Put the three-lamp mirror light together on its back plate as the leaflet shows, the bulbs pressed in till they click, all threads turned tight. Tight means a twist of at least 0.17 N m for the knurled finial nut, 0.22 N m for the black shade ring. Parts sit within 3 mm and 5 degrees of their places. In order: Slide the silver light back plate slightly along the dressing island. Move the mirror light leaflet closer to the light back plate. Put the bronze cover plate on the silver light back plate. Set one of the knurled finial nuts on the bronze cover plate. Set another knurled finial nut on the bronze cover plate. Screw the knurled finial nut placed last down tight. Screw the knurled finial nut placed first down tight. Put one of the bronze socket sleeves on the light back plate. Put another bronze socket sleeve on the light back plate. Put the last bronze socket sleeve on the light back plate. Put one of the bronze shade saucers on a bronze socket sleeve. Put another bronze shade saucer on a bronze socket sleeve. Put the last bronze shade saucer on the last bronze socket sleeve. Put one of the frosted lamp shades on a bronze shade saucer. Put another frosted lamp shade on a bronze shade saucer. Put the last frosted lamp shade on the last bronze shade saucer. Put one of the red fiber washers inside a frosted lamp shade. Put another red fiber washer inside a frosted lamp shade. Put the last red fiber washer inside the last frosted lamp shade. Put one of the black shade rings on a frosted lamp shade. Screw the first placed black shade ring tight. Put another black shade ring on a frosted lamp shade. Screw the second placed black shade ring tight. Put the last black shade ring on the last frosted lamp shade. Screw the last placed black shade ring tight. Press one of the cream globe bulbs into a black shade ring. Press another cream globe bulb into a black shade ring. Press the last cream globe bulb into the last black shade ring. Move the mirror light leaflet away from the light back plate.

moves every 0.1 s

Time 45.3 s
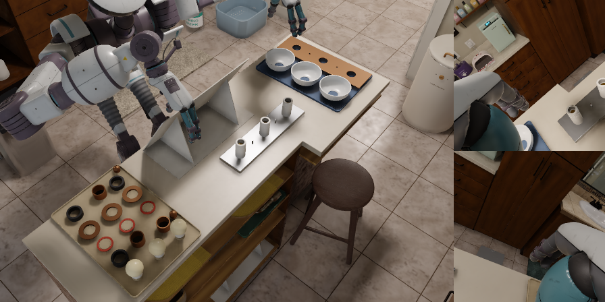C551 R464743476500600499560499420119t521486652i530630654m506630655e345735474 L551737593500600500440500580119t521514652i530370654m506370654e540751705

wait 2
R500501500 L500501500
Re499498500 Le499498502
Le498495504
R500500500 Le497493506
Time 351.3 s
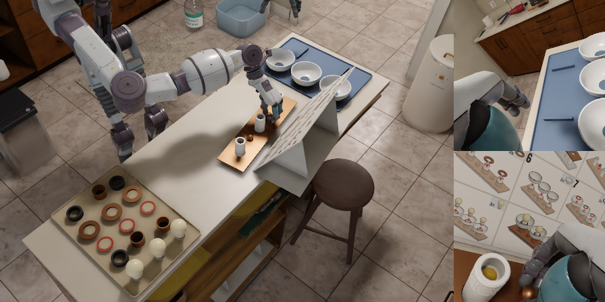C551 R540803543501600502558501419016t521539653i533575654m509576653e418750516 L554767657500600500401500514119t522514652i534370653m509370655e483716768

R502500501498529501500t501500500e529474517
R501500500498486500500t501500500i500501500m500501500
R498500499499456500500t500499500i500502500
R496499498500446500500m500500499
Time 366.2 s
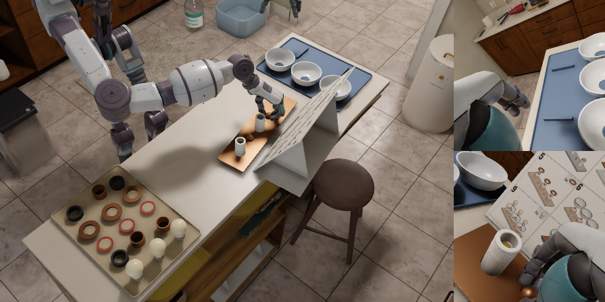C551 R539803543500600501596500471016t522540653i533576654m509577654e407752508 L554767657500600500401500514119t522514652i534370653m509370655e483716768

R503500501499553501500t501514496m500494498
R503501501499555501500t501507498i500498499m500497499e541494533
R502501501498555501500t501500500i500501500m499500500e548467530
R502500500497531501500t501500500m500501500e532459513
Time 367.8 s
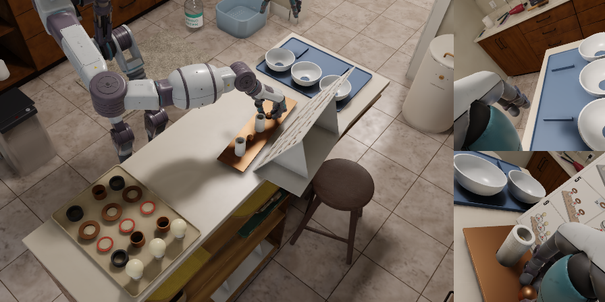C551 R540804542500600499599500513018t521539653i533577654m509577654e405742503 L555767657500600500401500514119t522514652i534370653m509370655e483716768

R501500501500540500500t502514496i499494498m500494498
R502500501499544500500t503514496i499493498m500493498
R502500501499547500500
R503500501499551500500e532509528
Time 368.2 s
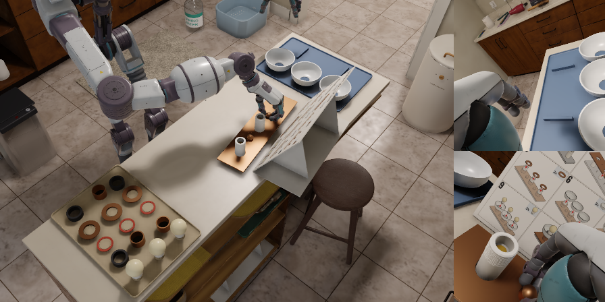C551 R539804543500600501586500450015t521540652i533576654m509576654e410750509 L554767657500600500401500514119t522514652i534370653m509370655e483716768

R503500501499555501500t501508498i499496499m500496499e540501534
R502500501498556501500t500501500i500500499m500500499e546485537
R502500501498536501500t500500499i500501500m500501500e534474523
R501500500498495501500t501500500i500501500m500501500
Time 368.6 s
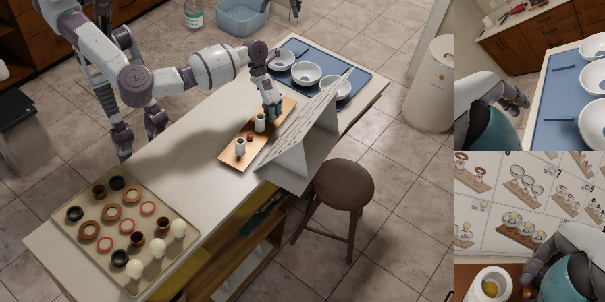C551 R540804543501600501536500407018t520539653i533577654m509578654e424746520 L555767657500600500401500514119t522514652i534370653m509370655e483716768

R499500499499461501500t501500500i500502501m500501500
R498500498500447500500t500499500i500502500
R498500499501447499500i500501500
R499500499501450499500e470492473
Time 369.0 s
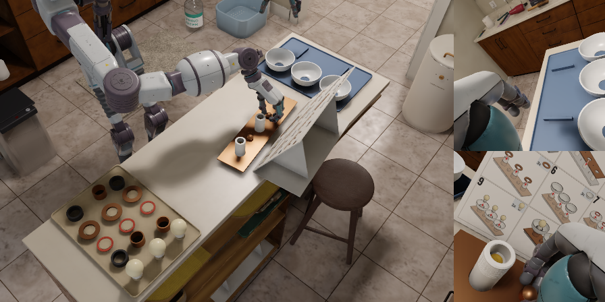C551 R540804543499600499579500438021t521538653i533578654m509579654e413743508 L554767657500600500401500514119t522514652i534370653m509370655e483716768

R500500500501453499500t500498501i500500501e477487478
R500500499502459499500i500497501m500496501e485483484
R500500499502464499500
R499500498502467500500t500502500i500499500m500501500
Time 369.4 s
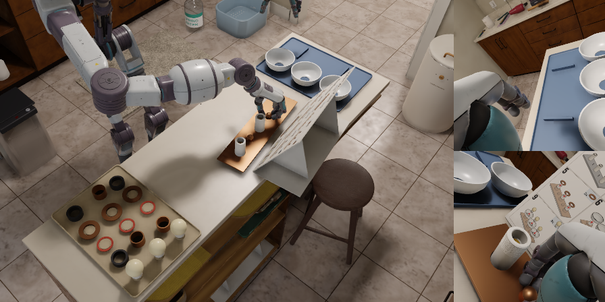C551 R540803543500600498600500502020t521536654i533576655m509577655e406737502 L555767657500600500401500514119t522514652i534370653m509370655e483716768

R500500500502486500500t501509498i500498499m500499498e496511501
R501500501502513500500t501514496i499495498m500496497e496530506
R501501502501531500500t502516495i499493497m499494497e497546513
R501500501500540500500e504541518
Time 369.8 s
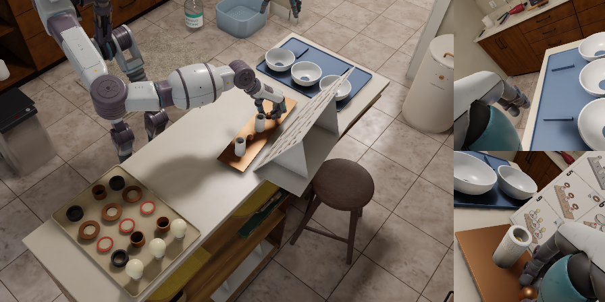C551 R539804543500600500600500496016t520540652i533575654m509577653e405747504 L554767657500600500401500514119t522514652i534370653m509370655e483716768

R502500501499545500500i499493498m500494498
R502500501499549500500
R502500501498553500500e532509530
R502500501498555501500t502508498i499497499m499496499e540495532
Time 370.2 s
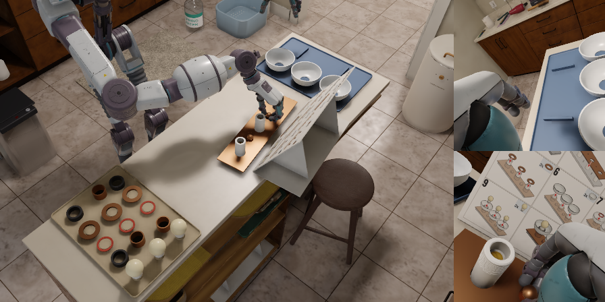C551 R540804543500600502576501435015t519540652i534575654m509577653e412756513 L554767657500600500401500514119t522514652i534370653m509370655e483716768

R502500501498555502500t502501500i500501500m499499500e547472530
R502500500498546501500t503499500i500502500m499499499e543462525
R501499499498527501500i500502500m500500499
Rt501499500i500502500
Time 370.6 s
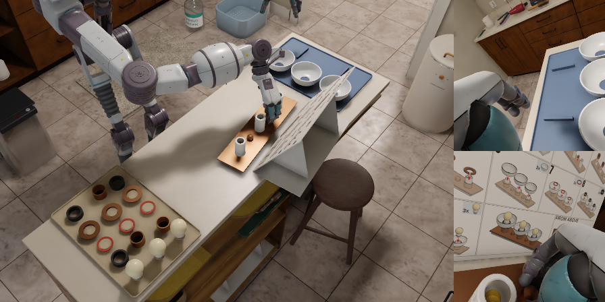C551 R540804543501600501527500404018t519539652i534576654m508579654e427746522 L555767657500600500401500514119t522514652i534370653m509370655e483716768

Rm500500499
Rt500499500
R500500500i500501500
Rm500499500
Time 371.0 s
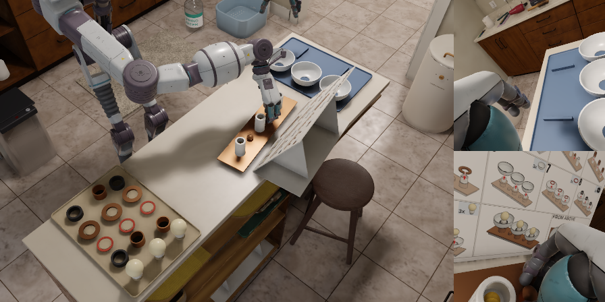C551 R540803543500600500524500403020t520537653i534577654m509579653e427745523 L554767657500600500401500514119t522514652i534370653m509370655e483716768

Rt500501500
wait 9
Rt500501499
hold
hold
Rm501499501
hold
hold
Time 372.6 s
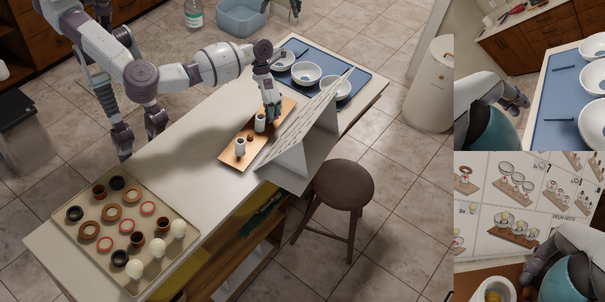C551 R540804543500600500524500403020t520538652i534578654m509578654e427745523 L555767657500600500401500514119t522514652i534370653m509370655e483716768

hold
Rt500502500m499499499
hold
hold
hold
Rt500501500
hold
Rm500499499
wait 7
R500500500500497500500
R499500500500478500500e485492480
R498500499500458500500
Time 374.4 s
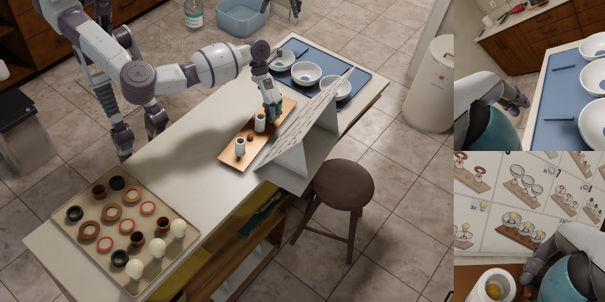C551 R540804543499600499543499410020t521538652i534578654m509578653e425744520 L555767657500600500401500514119t522514652i534370653m509370655e483716768

R497500498501447500500e461488459
R497500499502446499500
R498500499502449499500t499501500m501499500e466490469
R499501500502453499500e475483475
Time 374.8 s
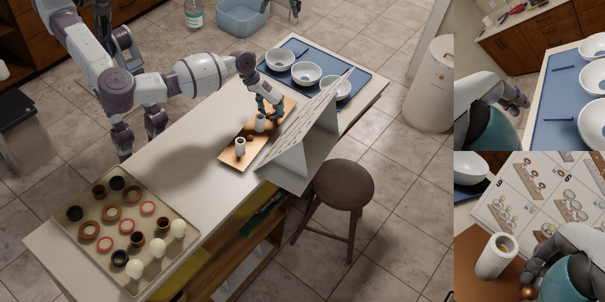C551 R539804543499600498592500462019t521539652i534578654m509578653e411740506 L554767657500600500401500514119t522514652i534370653m509370655e483716768

R500500500502458499500t501501500m500502501e484476482
R500500500502463499500t502507499i500498500m500499500e490481488
R499499499502466499500t502513497i499495499m499495499
R500500499502474499500t501513496i499495498m500494498
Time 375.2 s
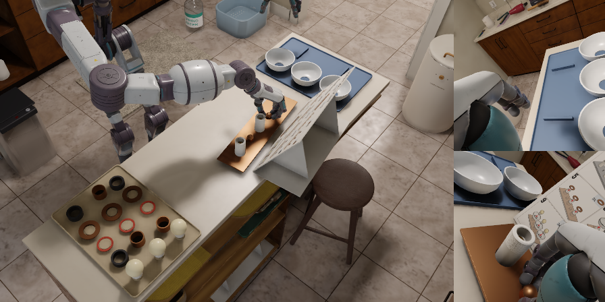C551 R539804543500600498599500513016t523542652i533577654m509579654e407732501 L554767657500600500401500514119t522514652i534370653m509370655e483716768

R501500500502497500500t499512496i499494498m500492497e496519502
R501500501502521500500e495536507
R501500501501534500500e497545513
R501500500500540500500
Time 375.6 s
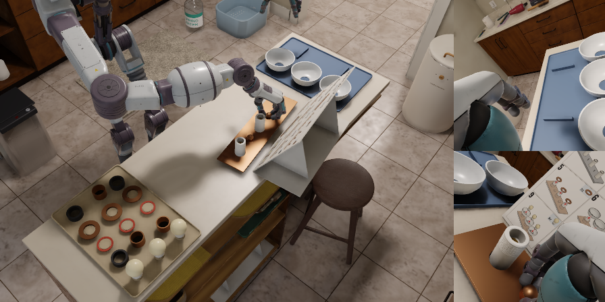C551 R539804543500600501599500485015t521541652i533575653m509578653e405744503 L555767657500600500401500514119t522514652i534370653m509370655e483716768

R502500500499544500500
R502500500498549500500
R502500500498553501500
R501500499499555501500e540500534
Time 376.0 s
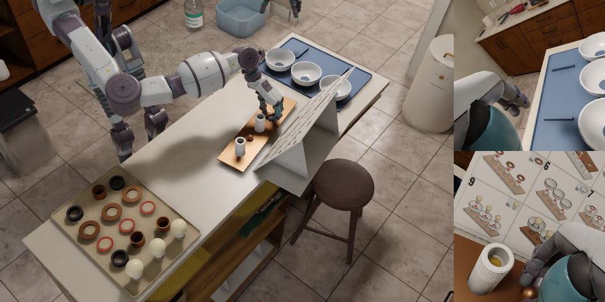C551 R540804543500600501566501425015t519541652i533575653m509579653e414751513 L555767657500600500401500514119t522514652i534370653m509370655e483716768

R501500499499556501500e545481534
R500499499498543501500e537475526
R500499499497522501500t507513497i499497500
hold
